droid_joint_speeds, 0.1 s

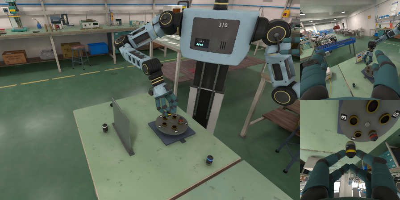R joints 31 61 -61 131 -119 52 78, 359 -79 152, 18 56 -81, -95 30 0, 18, tips 19 -15 131, 19 19 131, -19 5 127, -19 -7 127. L joints -1 22 61 135 -57 99 -128, 309 290 476, 49 -87 -7, -87 -47 -16, 112, tips 19 66 131, 19 -66 131, -19 -66 131, -19 66 131. Torso joints 794. Base. Camera 975 134 596, -76 -40 -51, -47 88 2

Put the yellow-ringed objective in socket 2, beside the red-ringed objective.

[-0.12, -0.25, -0.14, -0.16, -0.24, -0.06, -0.04, 0.97, 0.000, 0.000, 0.000, 0.000, 0.000, 0.000, 0.000, 0.000, 0.000, 0.000, 0.000, 0.000, 0.00, 0.00, 0.00, 0.00, 0.00, 0.00, 0.00, 0.00, 0.000, 0.000, 0.000, 0.000, 0.000, 0.000, 0.000, 0.000, 0.000, 0.000, 0.000, 0.000, 0.000, 0.000, 0.000, 0.00]
